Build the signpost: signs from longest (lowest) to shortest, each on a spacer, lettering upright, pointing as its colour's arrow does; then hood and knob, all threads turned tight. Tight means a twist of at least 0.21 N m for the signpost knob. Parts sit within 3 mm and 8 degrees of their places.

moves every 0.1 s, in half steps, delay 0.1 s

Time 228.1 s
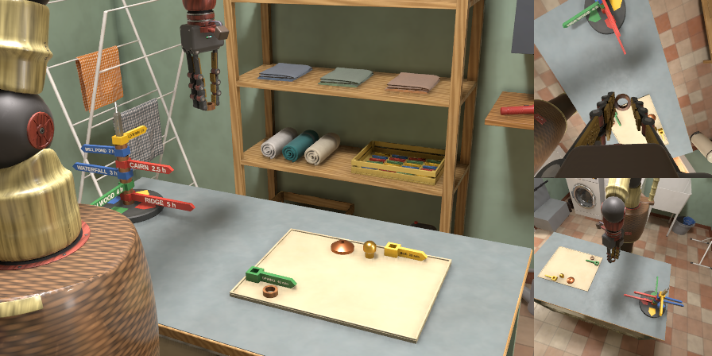C523 R458604623501600499574500567032e423488535

R392478567502480501500
R384494560502480501500
R377512553499480502500
R376518551502482501500
R378526552502482501500
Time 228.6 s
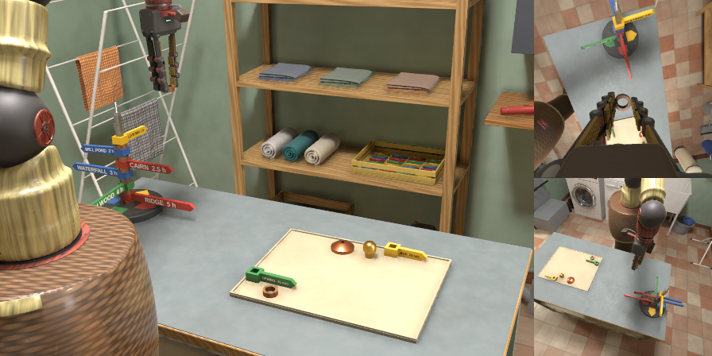C523 R430599641501600499561500579032e412491544

R382524556502482501500
R390522566501482503500
R400518576501484503500
R414516580502486501500
R427512578502488501500
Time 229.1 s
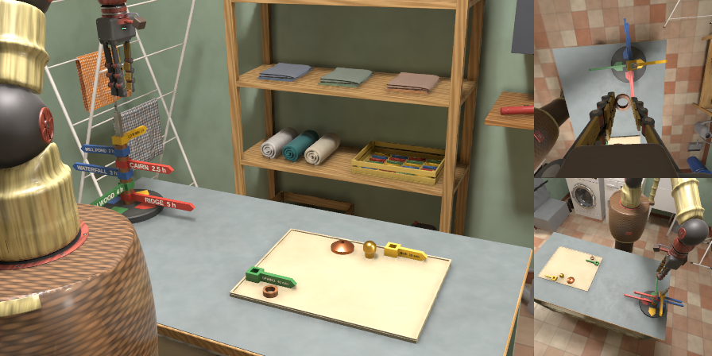C523 R400605657501600499548501588032e400503558

R445506563503492502500
R462502545503496502500
R479500525
R490498510
R498496503
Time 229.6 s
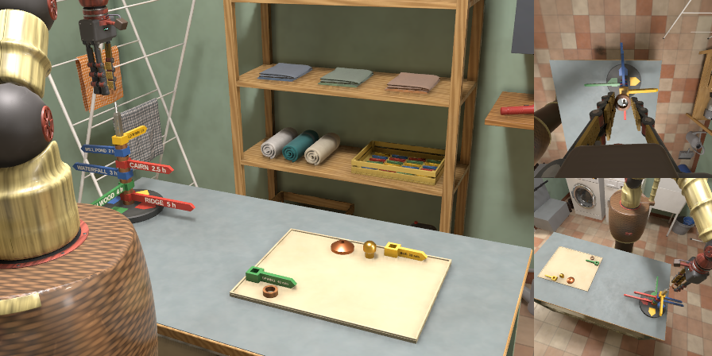C523 R386608673501600499542500591032e393516569

R500496500
hold
hold
hold
hold
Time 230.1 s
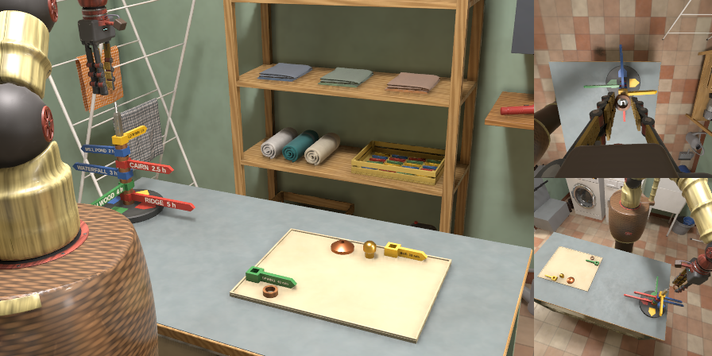C523 R386608674500600500542500591032e393518570

R505496496
R506496494
R506496494
hold
hold
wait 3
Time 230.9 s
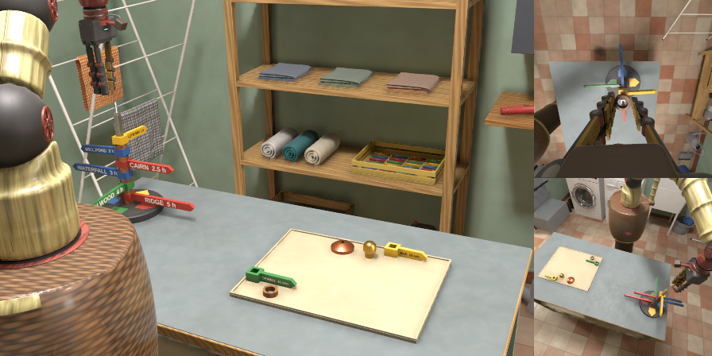C523 R386608673500600500542500591032e393517569

hold
R512502491
R521512487
R528524484
R528532484
R519536488
R507532495
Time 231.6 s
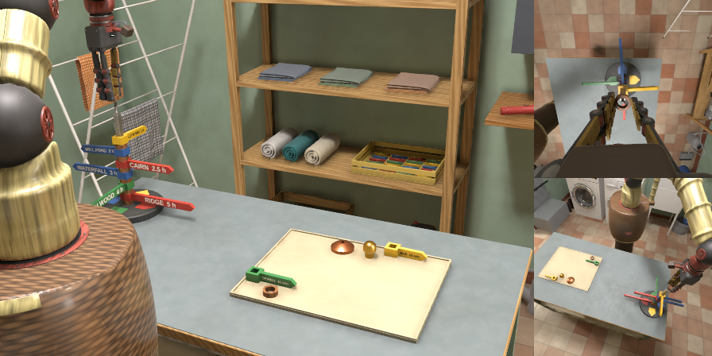C523 R391613671500600500542500591032e395516569

R500526496
R500518496
hold
hold
hold
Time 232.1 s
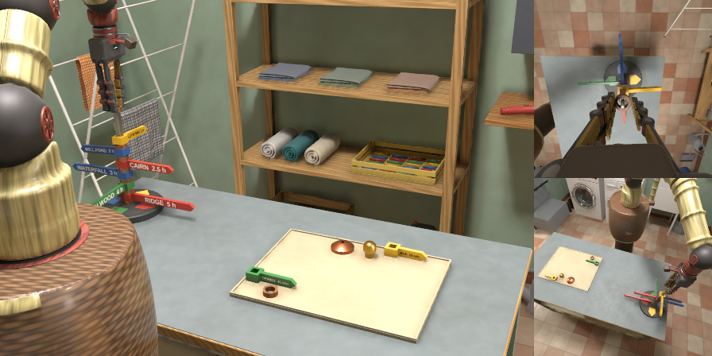C523 R391620671500600500542500591032e396519570

R502496497
hold
hold
hold
R501496498
hold
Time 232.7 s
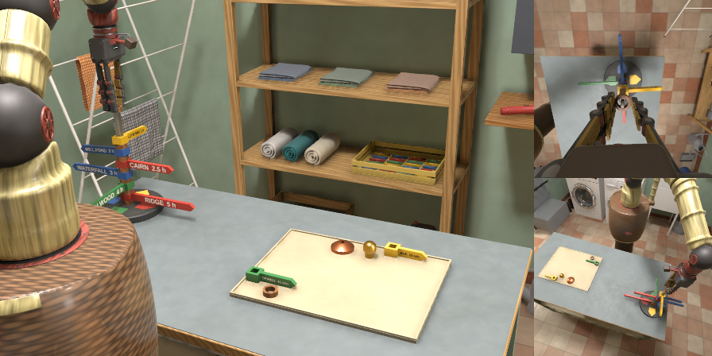C523 R391620671500600500542500591032e396519570

hold
hold
R501500494
R501504494
R502506497
R502506497
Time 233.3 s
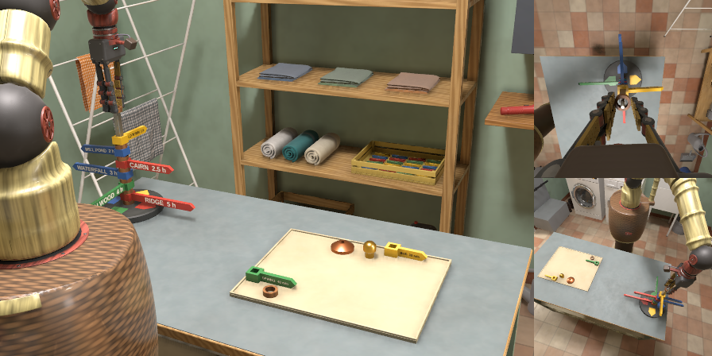C523 R391621671500600500542500591032e395519570

R502506497
R502506497
R502504497
hold
hold
